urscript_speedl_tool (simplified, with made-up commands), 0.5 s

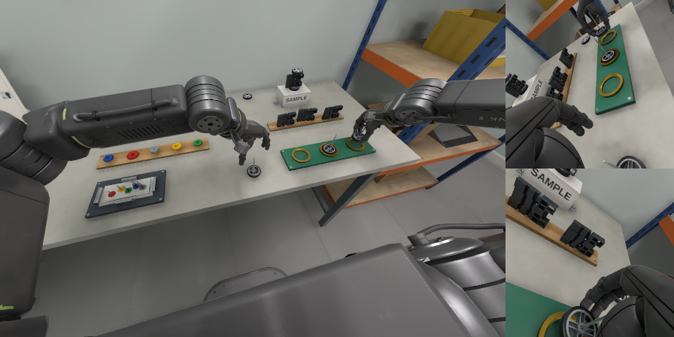R 350 372 420, 0 100 0, 12 -1 99, 37, tips 14 12 105, 20 62 105, 5 62 105, -9 36 47, -18 35 43. L 3 337 308, 0 100 -1, -73 -1 -68, 75, tips 12 5 105, 20 -83 106, 5 -83 105, -8 -34 55, -18 -33 50. Base. Camera 1223, 0 80 60, 100 0 0

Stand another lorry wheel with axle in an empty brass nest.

right: speedl(in_tool([-0.001, -0.004, 0.001, 0.01, 0.00, -0.01]), a=5)
right: rq_move(185)
right: set_thumb([0.000, 0.000, 0.000])
right: set_index([0.000, 0.000, 0.000])
right: set_middle([0.000, 0.000, 0.000])
right: set_ring([0.000, 0.000, 0.000])
right: set_little([0.000, 0.000, 0.000])
left: speedl(in_tool([0.000, 0.000, 0.000, 0.00, 0.00, 0.00]), a=5)
left: rq_move(18)
left: set_thumb([0.000, 0.000, 0.000])
left: set_index([0.000, 0.000, 0.000])
left: set_middle([0.000, 0.000, 0.000])
left: set_ring([0.000, 0.000, 0.000])
left: set_little([0.000, 0.000, 0.000])
set_base([0.000, 0.000, 0.000])
